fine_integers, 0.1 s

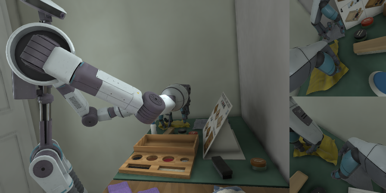R 813 111 75, 0 0 -100, 66 75 0, 46, tips 21 12 153, 22 103 154, 9 54 93. L 706 208 21, 1 0 -100, -94 35 -1, 0, tips 21 -45 153, 24 -70 155, 9 -54 93. Base. Camera 72 -1059 475, 36 92 -15, 92 -38 -13
81253,11055,7502,-11096,-29365,-17,4612,2145,1209,15314,2150,10324,15444,893,5398,9323,70615,20825,2099,-17826,25799,-46,0,2127,-4452,15308,2436,-6992,15492,855,-5444,9294,0,0,0

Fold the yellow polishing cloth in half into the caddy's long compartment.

81364,11072,7530,-11096,-29367,-16,4586,2194,1164,15314,2153,10348,15445,895,5400,9336,70460,20792,1499,-17853,25858,76,0,2166,-4439,15273,2333,-7367,15544,857,-5398,9312,-13,0,0
